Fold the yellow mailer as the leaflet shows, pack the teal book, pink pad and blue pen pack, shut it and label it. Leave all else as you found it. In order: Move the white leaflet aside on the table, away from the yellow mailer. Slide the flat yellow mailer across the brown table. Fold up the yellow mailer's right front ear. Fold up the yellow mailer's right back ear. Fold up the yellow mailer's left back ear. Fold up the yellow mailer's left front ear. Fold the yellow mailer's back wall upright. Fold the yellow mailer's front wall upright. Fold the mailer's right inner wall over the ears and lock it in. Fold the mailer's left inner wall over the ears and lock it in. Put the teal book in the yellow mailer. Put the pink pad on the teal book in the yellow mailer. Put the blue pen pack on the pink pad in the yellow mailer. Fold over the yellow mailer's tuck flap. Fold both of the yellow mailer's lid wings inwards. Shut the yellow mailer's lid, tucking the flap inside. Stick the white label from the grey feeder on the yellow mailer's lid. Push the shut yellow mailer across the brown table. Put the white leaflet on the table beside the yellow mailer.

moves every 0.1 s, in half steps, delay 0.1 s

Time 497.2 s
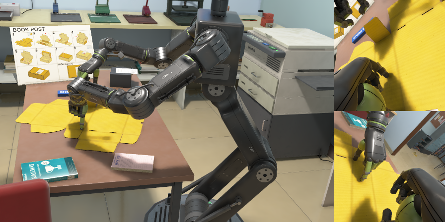C523 R424663668488598483446479419018t516524606i517570607m506543574r491540566l479539559e504641730 L425686630499600500518501402048t514496624i515409626m506457574r490460566l479461559e485630559

R498500498 Lt500494501
R496500496
hold
R498500498 Lt500495500i501508500
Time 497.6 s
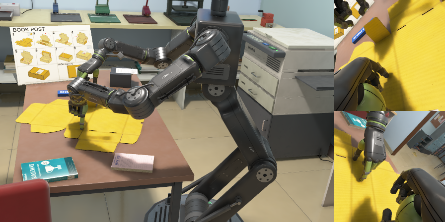C523 R423664667488598483446479419018t516524606i517570607m506543574r491540566l479539559e504641730 L425686630499600500518500402048t514496625i515409626m506457574r490460566l479461559e485630559

hold
hold
R525512533502494498500t500499500i500501500 L508504490
R551524566504490498500t500498500i500502500 L516484489t500496500
R563530586504488498500 L538476490t501498500i501507501
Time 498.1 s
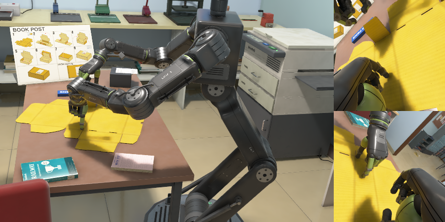C523 R426666672490598483448480417019t517524606i517571607m506543574r491540566l479539559e505641732 L425686629500600500518500402043t514493625i515413625m506457574r490460566l479461559e485630559

R567526583504488498500t500497500i500502500 L566476495t501504500i500497500e526494449
R565526581504488498500 L588486490t501505500i500493500
R563528582504488498500t500498500i500502500 L596494488t500505500i499493500
R561530582506488498500 L592504490
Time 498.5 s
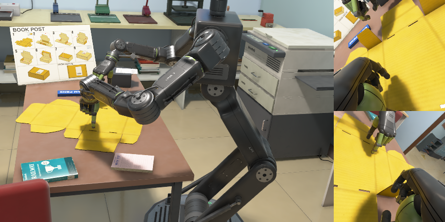C523 R439672690492599485455483412023t517521606i517573608m506543574r491540566l479539559e519641745 L440682627499600500518500402047t515496625i515411626m506457574r490460566l479461559e491629549

R559530582506488496500t500498501 L578510493
R559528582504490496500i500501500 L548520494
R557530576504490498500 L518530497
R536538543 L502530500
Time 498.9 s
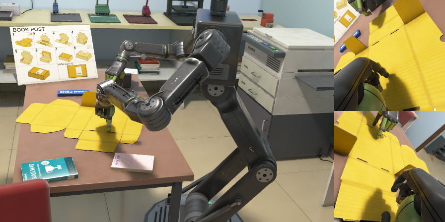C523 R452678708494599488462487409025t517519607i517575608m506543574r491540566l479539559e532637755 L453686625500600500518500402050t515498625i515409626m506457574r490460566l479461559e499631541

R512544510 L500528498
R500544492 L502530496i500497499
R496538492
R496530494 Lt500497500i500495499
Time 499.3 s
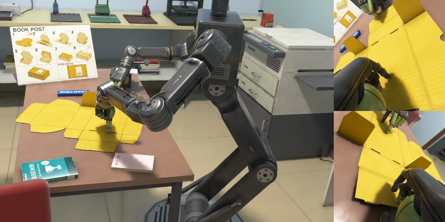C523 R456687711495599488463487408026t517519607i517575608m506543574r491540566l479539559e536638756 L453686626499600501518501402051t515500624i515411626m506457574r490460566l479461559e499632541

R498522496
R498512496i499500500 Lt499496500i500495499
Li500494500
R498506498500498498500 Lt499496501
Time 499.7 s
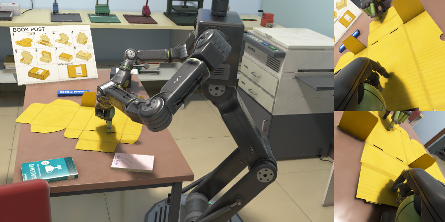C523 R455690710494599489463488408025t516519606i516575607m506543574r491540566l479539559e536640755 L453686626499600500518501402051t515500624i515410625m506457574r490460566l479461559e499632541

Li500494500
Lt499495501
R500506496t499500500
R498506490500500498500i500501501
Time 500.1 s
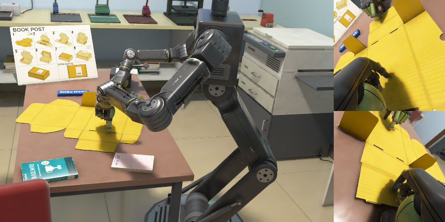C523 R455690710495599489464488408025t517519606i516575607m506543574r491540566l479539559e535640755 L453686626499600501518501402051t515499624i515410625m506457574r490460566l479461559e499632541

R497508480502500498500 Li500493500
R495508476504500498500t500499501
R495506476 Lt499495501i500492499
R497504482488500502500
